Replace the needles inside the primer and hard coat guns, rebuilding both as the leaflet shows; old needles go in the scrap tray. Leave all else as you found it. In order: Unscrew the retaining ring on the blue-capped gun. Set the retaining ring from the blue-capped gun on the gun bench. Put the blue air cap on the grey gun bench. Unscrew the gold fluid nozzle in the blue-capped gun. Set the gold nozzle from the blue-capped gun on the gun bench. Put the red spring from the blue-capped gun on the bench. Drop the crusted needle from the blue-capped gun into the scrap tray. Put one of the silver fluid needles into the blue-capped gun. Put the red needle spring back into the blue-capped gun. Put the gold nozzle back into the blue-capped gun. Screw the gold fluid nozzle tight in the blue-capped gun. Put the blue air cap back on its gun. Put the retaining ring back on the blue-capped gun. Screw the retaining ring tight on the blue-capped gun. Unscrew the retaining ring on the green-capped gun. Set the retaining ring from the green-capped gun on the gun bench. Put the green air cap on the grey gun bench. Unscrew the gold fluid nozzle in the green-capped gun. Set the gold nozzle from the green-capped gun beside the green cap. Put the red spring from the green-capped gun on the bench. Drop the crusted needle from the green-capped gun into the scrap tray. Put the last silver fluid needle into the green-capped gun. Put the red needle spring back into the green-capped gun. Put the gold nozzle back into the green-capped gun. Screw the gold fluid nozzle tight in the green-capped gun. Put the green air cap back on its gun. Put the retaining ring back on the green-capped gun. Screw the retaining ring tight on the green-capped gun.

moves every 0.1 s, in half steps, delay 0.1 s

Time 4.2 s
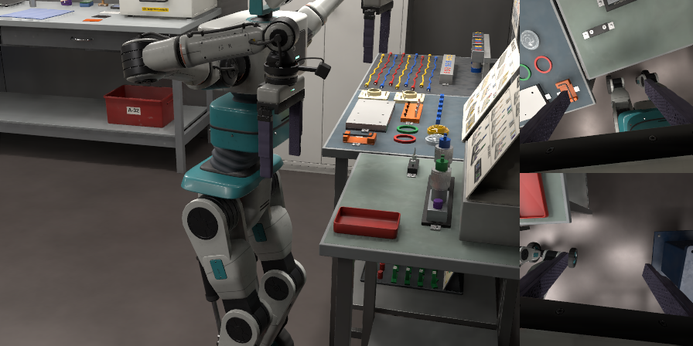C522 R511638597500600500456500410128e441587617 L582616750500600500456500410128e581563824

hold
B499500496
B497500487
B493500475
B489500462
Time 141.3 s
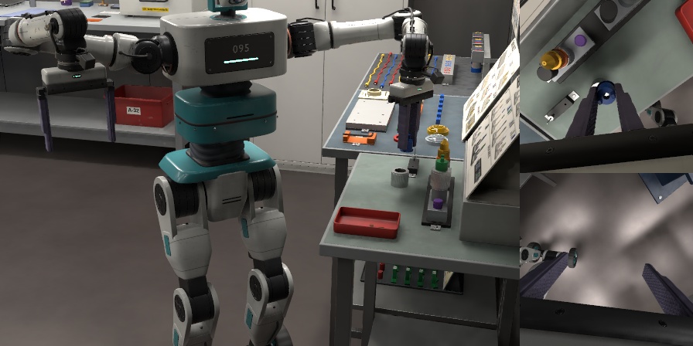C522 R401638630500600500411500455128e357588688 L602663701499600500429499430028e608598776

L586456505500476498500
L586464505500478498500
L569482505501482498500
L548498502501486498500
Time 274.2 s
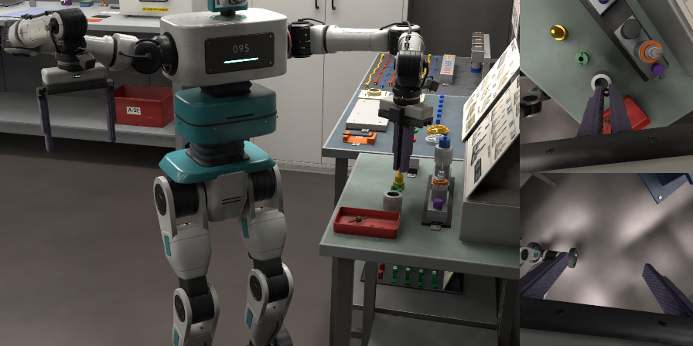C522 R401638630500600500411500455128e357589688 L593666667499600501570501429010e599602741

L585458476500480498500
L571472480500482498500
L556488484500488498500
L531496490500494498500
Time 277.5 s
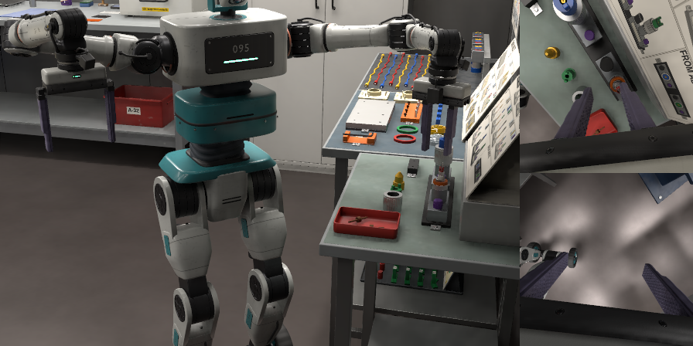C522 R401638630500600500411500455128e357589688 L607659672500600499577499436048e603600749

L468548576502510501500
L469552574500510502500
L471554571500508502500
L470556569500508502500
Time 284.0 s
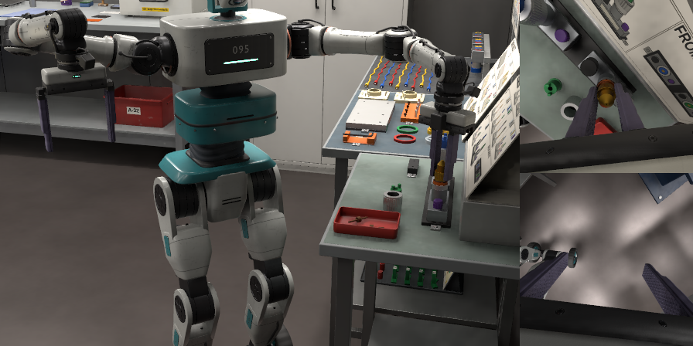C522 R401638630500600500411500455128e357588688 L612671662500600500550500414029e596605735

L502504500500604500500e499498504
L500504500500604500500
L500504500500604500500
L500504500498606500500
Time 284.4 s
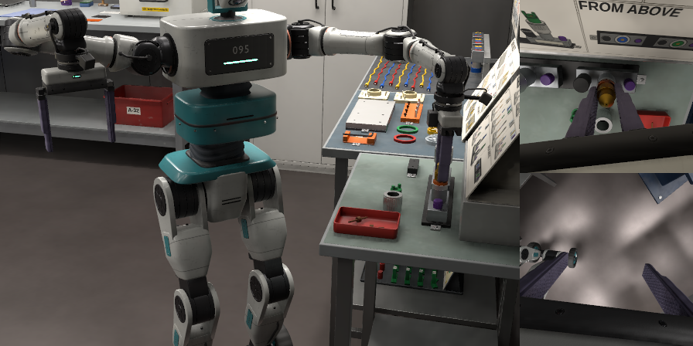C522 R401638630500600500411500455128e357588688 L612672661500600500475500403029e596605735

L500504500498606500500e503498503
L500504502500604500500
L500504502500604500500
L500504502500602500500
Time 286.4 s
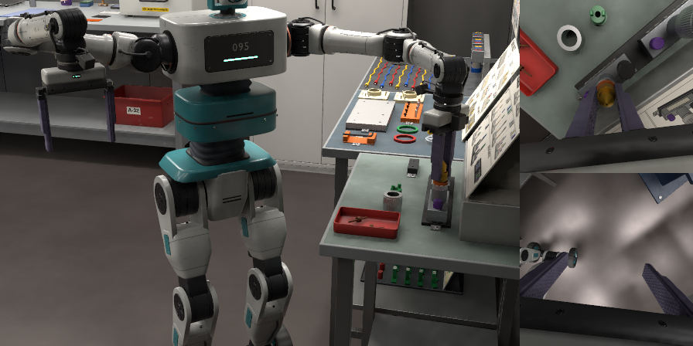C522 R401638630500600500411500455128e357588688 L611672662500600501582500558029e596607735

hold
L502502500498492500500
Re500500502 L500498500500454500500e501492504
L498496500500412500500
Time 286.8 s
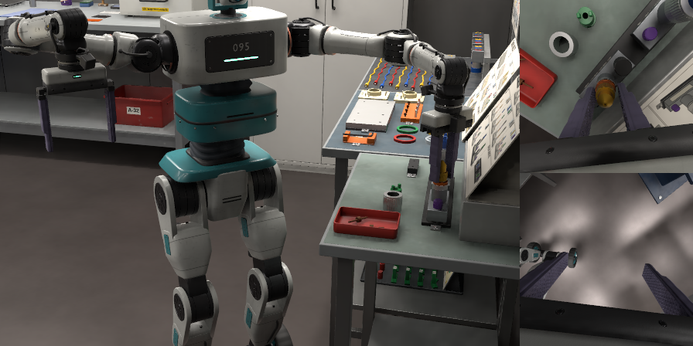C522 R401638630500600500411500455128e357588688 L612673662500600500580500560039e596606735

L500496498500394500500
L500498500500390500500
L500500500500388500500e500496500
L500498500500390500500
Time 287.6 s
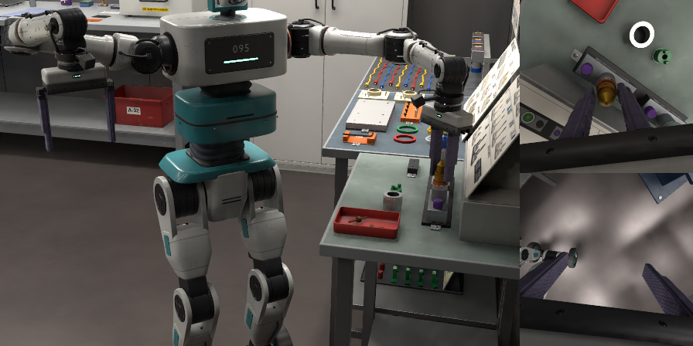C522 R401638630500600500411500455128e357588688 L612672662500600500435500576039e596606735

L500500500500388500500
L500500500500388500500
L500500500500390500500e500494498
L498500500500390500500
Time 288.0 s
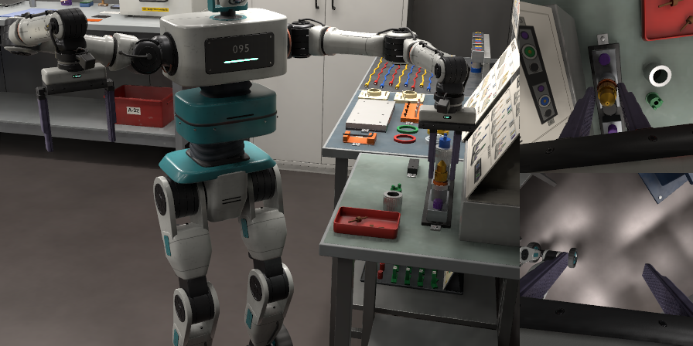C522 R401638630500600500411500455128e357588688 L612672661500600500400500503039e596605735

L498500500500390500500
L500500500500390502500
L502500500500390502500e498496500
L500500500500390500500
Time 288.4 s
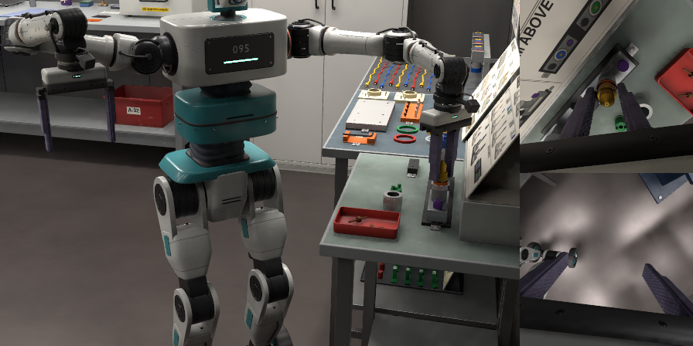C522 R401638630500600500411500455128e357588688 L612672661500600500431500428039e596605735

L500500500500390500500
L500500500500390500500
L500500500500388500500e500496502
L500500500500390500500
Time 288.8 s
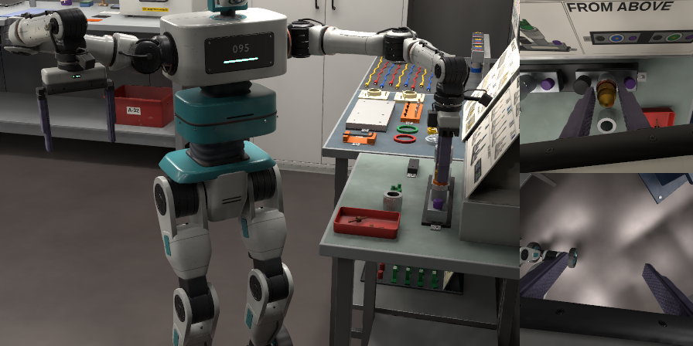C522 R401638630500600500411500455128e357588688 L612672661500600500507500400039e596605735

L500500500500390500500
L500500500500390500500
L500500500500390500500e500492500
L500500500500396500500
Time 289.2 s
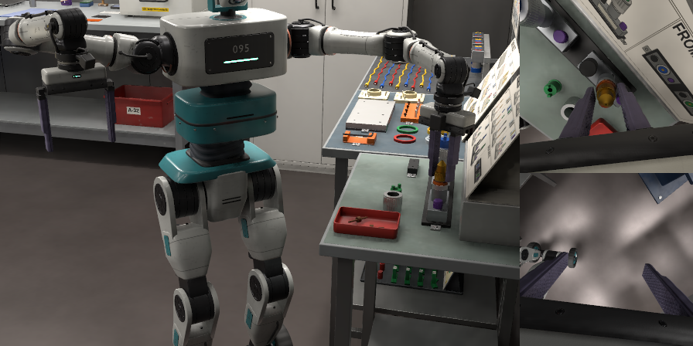C522 R401638630500600500411500455128e357588688 L612672662500600500579500438039e596605735

L500500500500436500500
L500502500500478500500
hold
L500500500500500500461
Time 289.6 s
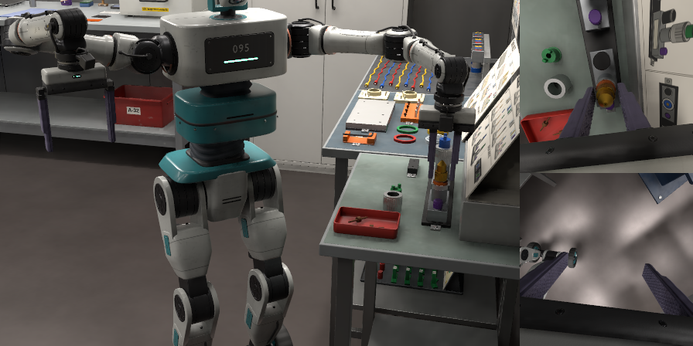C522 R401638630500600500411500455128e357588688 L612672662500600500596500473039e596604735

hold
hold
hold
hold
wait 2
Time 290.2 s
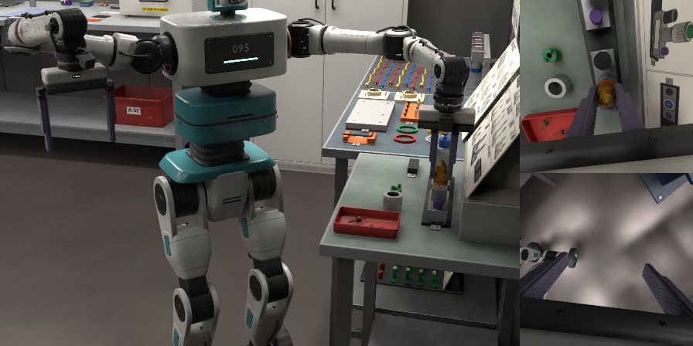C522 R401638630500600500411500455128e357588688 L611672662500600500596501473029e596604735

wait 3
L502500500500546500500
L502500500498592500500
L502500500498610500500
L502500500500612500500e499496502
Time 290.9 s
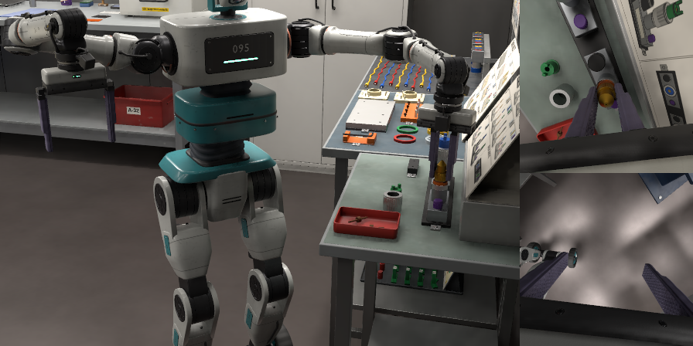C522 R401638630500600500411500455128e357588688 L611672662499600500576500435029e596605735

L502500500500610498500
L502500500500610498500
L502500500500612500500
L502500500500612500500
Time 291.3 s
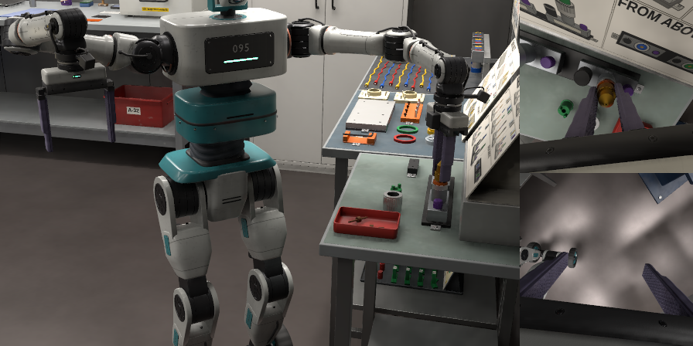C522 R401638630500600500411500455128e357588688 L612672662500600500502500400029e596606735

L502500500498610500500e501496506
L502500500498610500500
L502500500500610500500
L502500501500610500500
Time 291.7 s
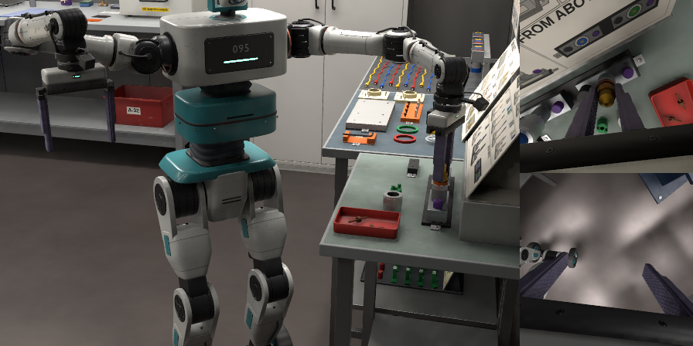C522 R401638630500600500411500455128e357588688 L611672661500600500427500432029e596606734

L502500501498610500500e503498503
L502500501498610500500
L502500501500610500500
L502500501500612500500
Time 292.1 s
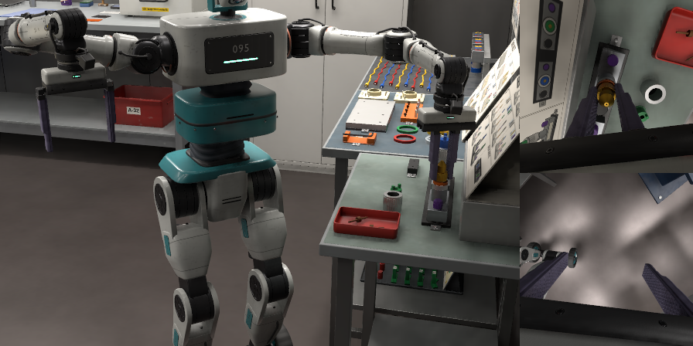C522 R401638630500600500411500455128e357588688 L611672661500600500400500508029e596606735

L502500501500612500500e500498500
L502500501500610500500
L502500501500610500500
L502500501500610500500e500498502
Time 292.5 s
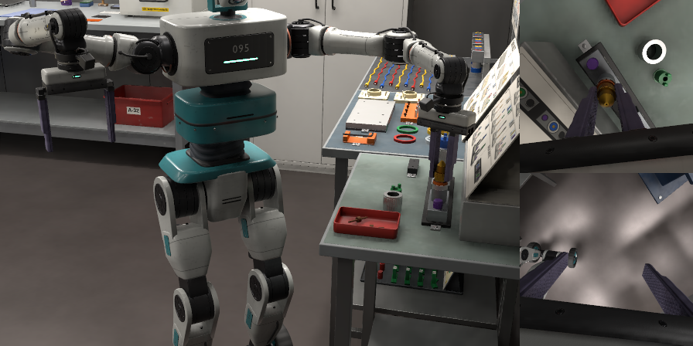C522 R401638630500600500411500455128e357588688 L611672661500600500439500580029e596606735

L502500501500610500500
L502500501498610500500
L502500501498610500500
L502500500500610500500e499496502
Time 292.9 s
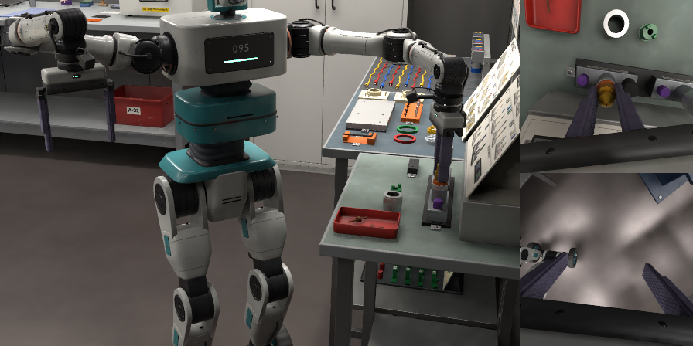C522 R401638630500600500411500455128e357588688 L611672662500600500518500598029e596607735

L504500499500612500500
L504500499500604500510
L502500500500564500500
L502500500498522500500
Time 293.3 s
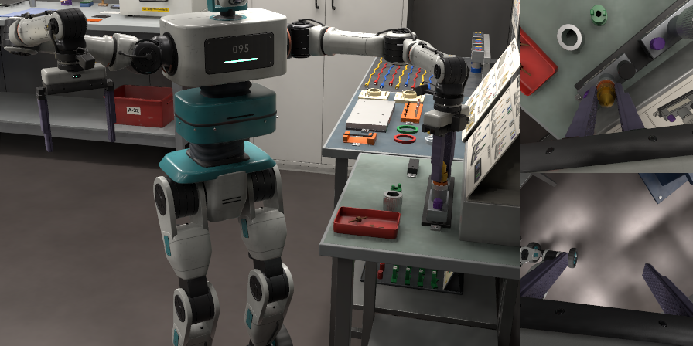C522 R401638630500600500411500455128e357588688 L611672662500600501582500558029e596606735

hold
L500500500500492500500
L500500500502454500500
L500500500500412500500e500492502
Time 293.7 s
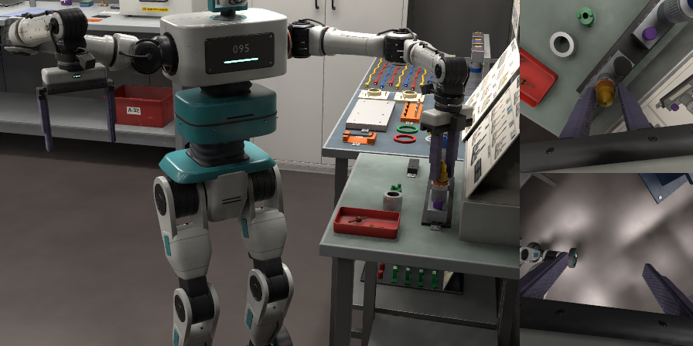C522 R401638630500600500411500455128e357588688 L612672662500600500580500560039e596607735

L500500500500392500500
L500498500500390500500
L498500500500390500500
L498502500500390500500
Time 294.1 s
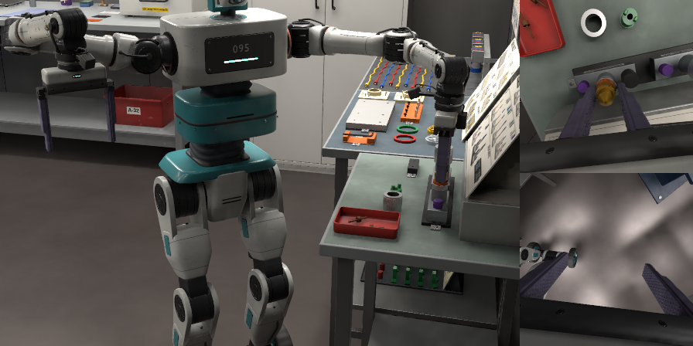C522 R401638630500600500411500455128e357588688 L612672661500600500513500599039e596606735

L500500500500390500500e500496498
L500500500500390500500
L500498500500388502500
L500500500500388502500
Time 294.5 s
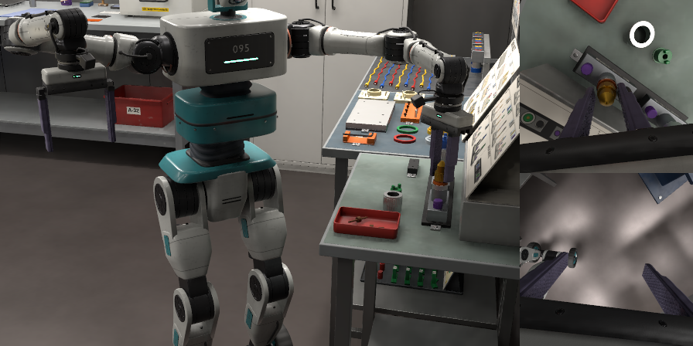C522 R401638630500600500411500455128e357588688 L612672661500600500435500576039e596606735

L500500500502390500500e497494497
L498500500502390500500
L500500500500390500500
L500502502500390500500
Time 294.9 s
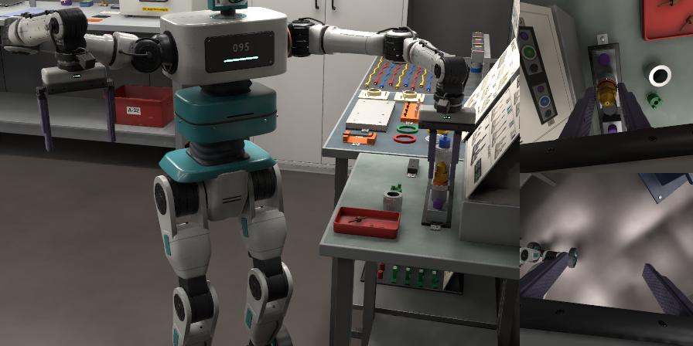C522 R401638630500600500411500455128e357588688 L612672661500600500400500503039e596606735

L500500500500390500500e499496504
L500500500500390500500
L500498500500390500500
L500498500500390500500
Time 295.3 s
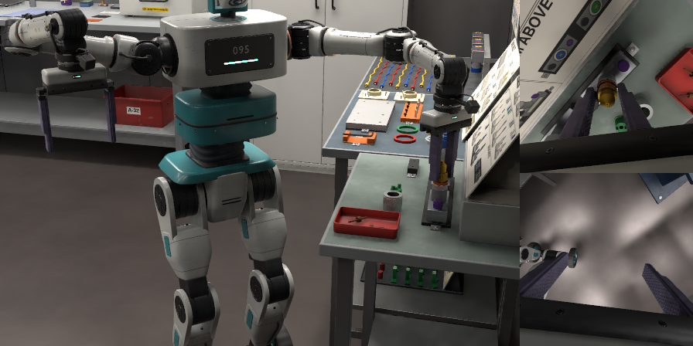C522 R401638630500600500411500455128e357588688 L612672661500600500431500428039e596606735

L500502500500390502500e500498498
L500500500500388500500
L500500500500388500500
L500504500500390500500e500498506
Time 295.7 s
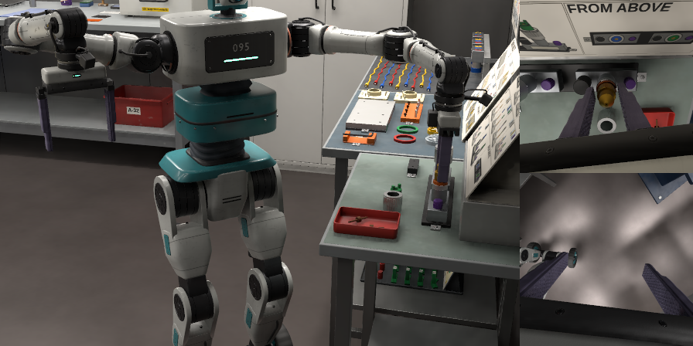C522 R401638630500600500411500455128e357588688 L612672662500600500507500400039e596606735

L500500500500390500500
L500498500500390500500
L500498498500390500500
L500500500500398500500e500492500
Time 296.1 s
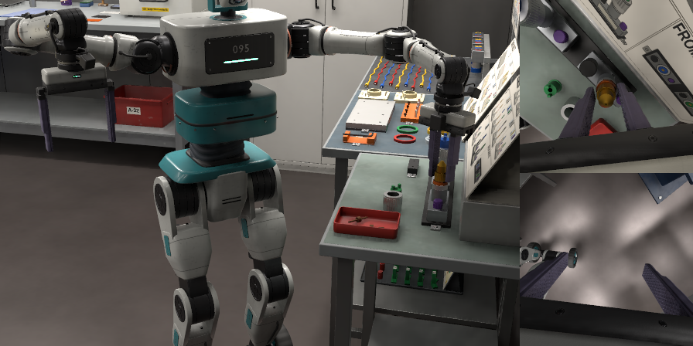C522 R401638630500600500411500455128e357588688 L612672662500600500579500438039e596605734

L500500500500436500500
hold
L500502500500496500500
L500500500500500500461
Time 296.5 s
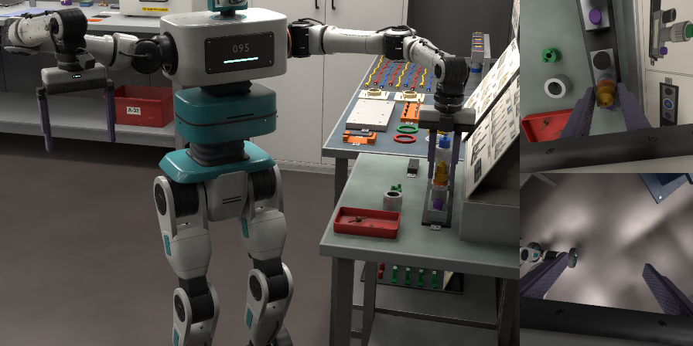C522 R401638630500600500411500455128e357588688 L612672661500600500596500473039e596604735

hold
hold
hold
hold
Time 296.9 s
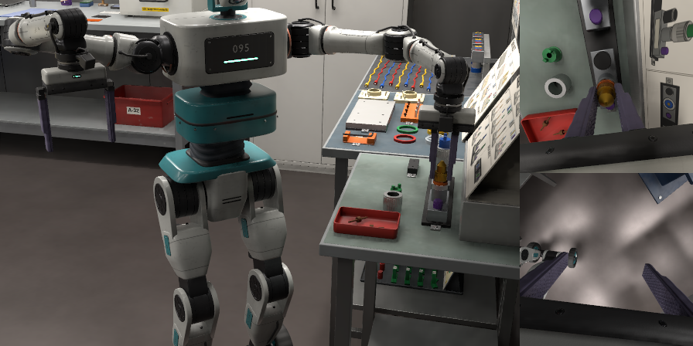C522 R401638630500600500411500455128e357588688 L611672662500600500596501473029e596604735

hold
L502500500500546500500
L502500500498592500500
L502500500498610500500
L502500500500612500500
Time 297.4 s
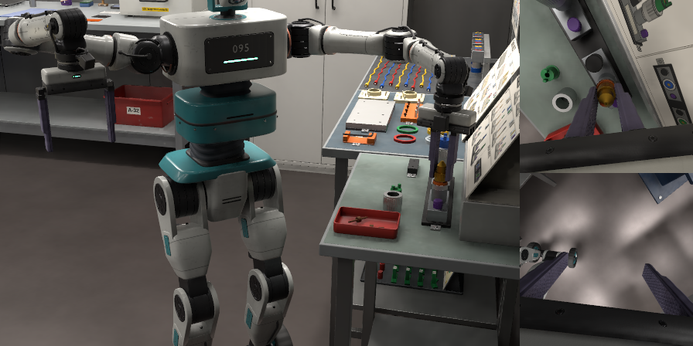C522 R401638630500600500411500455128e357588688 L611672661499600500568501427029e596605735

L502500500500612498500e500498502
L502500500500612498500
L502500500500610500500
L502500500498610500500e501496504
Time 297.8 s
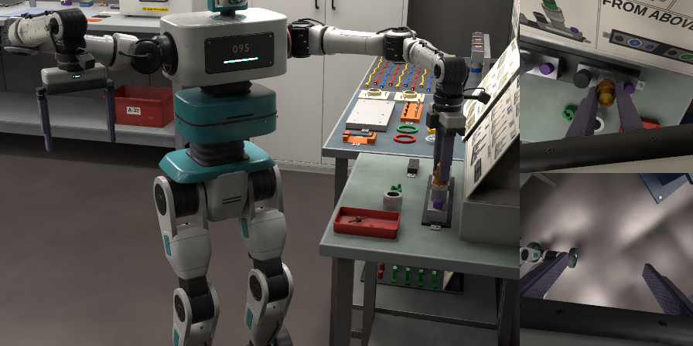C522 R401638630500600500411500455128e357588688 L611672662500600500491500400029e596606735

L502500500498610500500
L502500500500610500500
L502500500500612500500
L502500500498612500500
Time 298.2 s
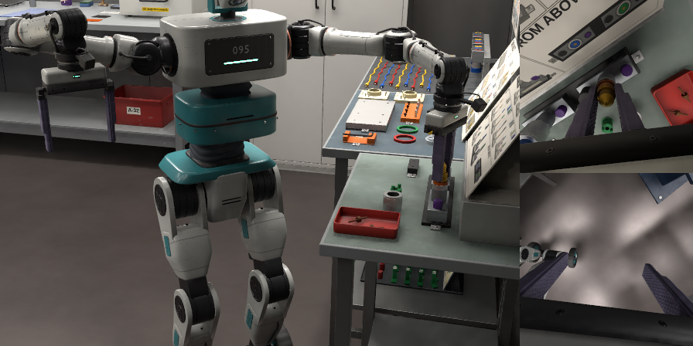C522 R401638630500600500411500455128e357588688 L611672661500600501420500440029e596606735

L502500500498610500500e502498501
L502500500498610500500
L502500500498610500500
L502500500500610500500
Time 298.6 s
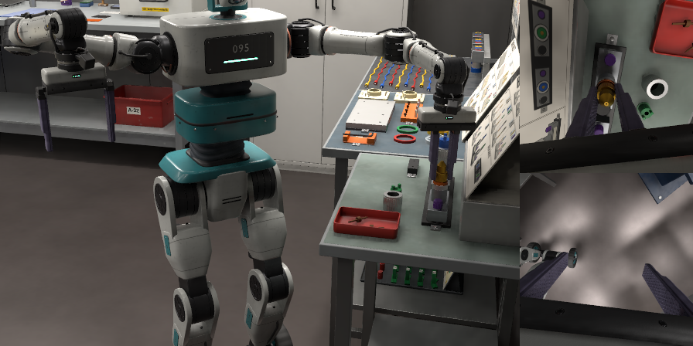C522 R401638630500600500411500455128e357588688 L611672661500600500402500519029e596606735

L502500500500610500500e499496504
L502500500500610500500
L502500500500612500500
L502500500500612500500
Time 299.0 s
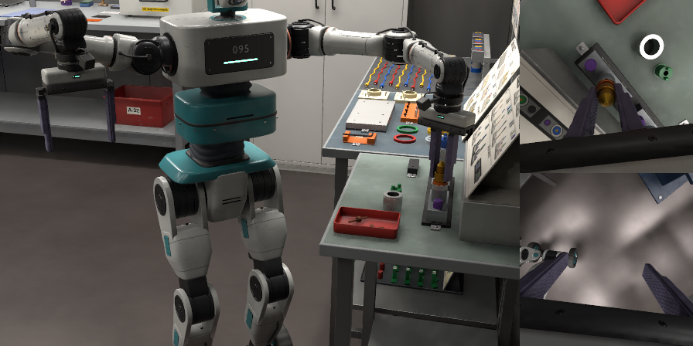C522 R401638630500600500411500455128e357588688 L611672661500600500448500585029e596606735

L502500500500610500500e500498500
L502500500500610500500
L502500500500610500500
L502500500500610500500
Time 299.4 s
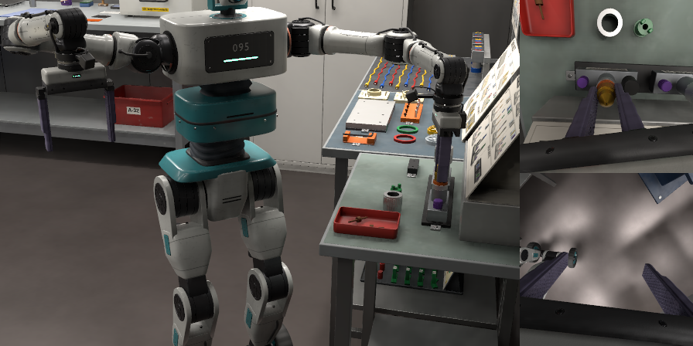C522 R401638630500600500411500455128e357588688 L611672661500600500528500596029e596606735

Re500500502 L502500500500612500500e500496502
L502500500500604500510
L502500500500564500500
L502500500500522500500
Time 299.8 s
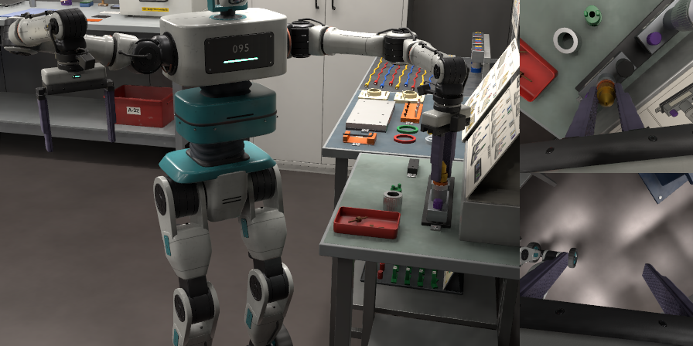C522 R401638630500600500411500455128e357588688 L611672662500600500583500556029e596606735

hold
hold
hold
L498500500500492500500
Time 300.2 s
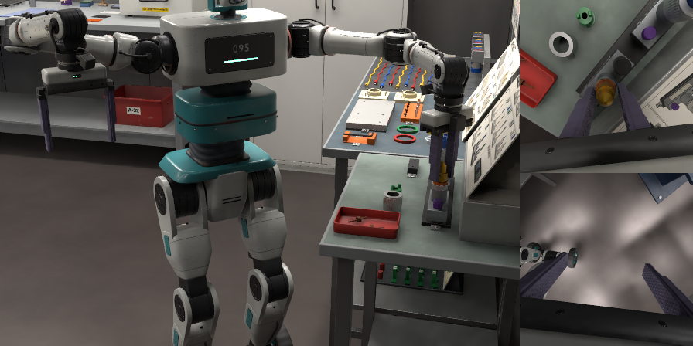C522 R401638630500600500411500455128e357588688 L612672661500600500584500555039e596606735

L500500500500454500500
L500500500500412500500
L500500500500394500500e500498500
L500500500500390500500
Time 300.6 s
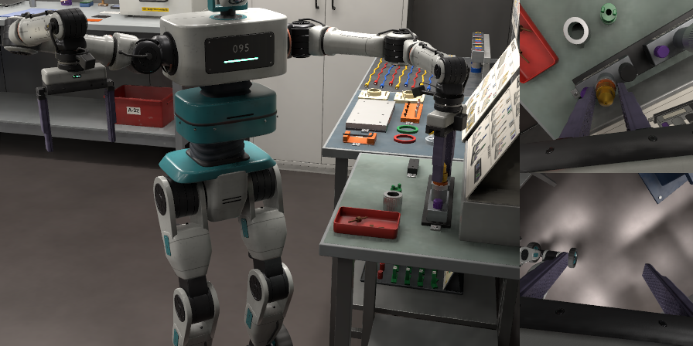C522 R401638630500600500411500455128e357587688 L612672661500600500543500590039e596606735

L500500500500388500500e499494504
L500502500500390500500
L500498500500390500500
L500498500500390500500
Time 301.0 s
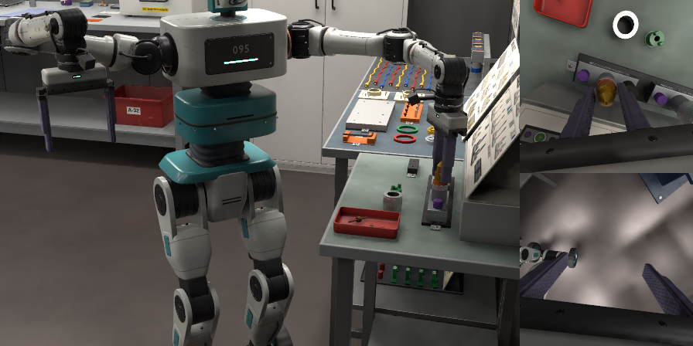C522 R401638630500600500411500455128e357588688 L612672661500600500462500592039e596606735

L500500502500390500500e500494502
L500502500500390500500
L500500500500390500500
L500500500500390502500
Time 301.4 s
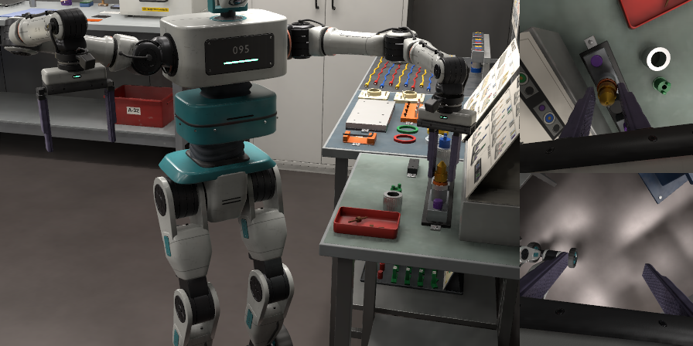C522 R401638630500600500411500455128e357588688 L612672662500600500406500534039e596606735

L500500500500388502500
L498500500500388500500e500492502
L498500500500390500500
L500498500500390500500
